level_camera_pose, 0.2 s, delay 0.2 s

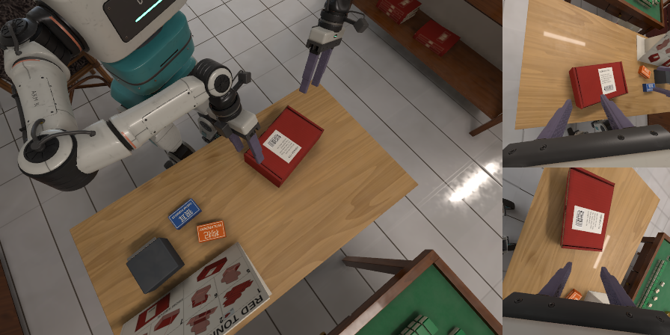R -11 622 264, 26 94 -22, 72 -35 -60, 70. L 184 624 499, -15 89 -43, -63 -42 -65, 70. Base. Camera 1600, -1 94 33, 100 1 0
R497655316526594478572465440070 L546656375485589457437458435070 B500500500

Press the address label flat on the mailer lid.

done
